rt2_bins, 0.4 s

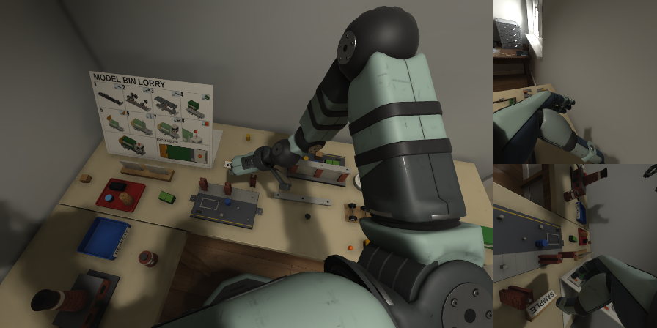R 464 -120 967, 47 -4 -88, 11 99 1, 25, tips 12 13 105, 13 66 105, 5 37 62, -9 34 55. L 361 451 1242, 66 55 -51, 72 -65 24, 81, tips 13 10 103, 18 -89 104, 3 -89 105, -11 -90 102. Base. Head -18 57. Camera 120 -22 1564, 51 -17 -84, -31 -95 0

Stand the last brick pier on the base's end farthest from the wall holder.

0 122 105 121 129 128 73 174 128 128 128 128 128 128 128 128 128 128 128 128 128 128 128 128 128 128 0 128 128 128 128 128 128 128 128 128 128 128 128 128 128 128 128 128
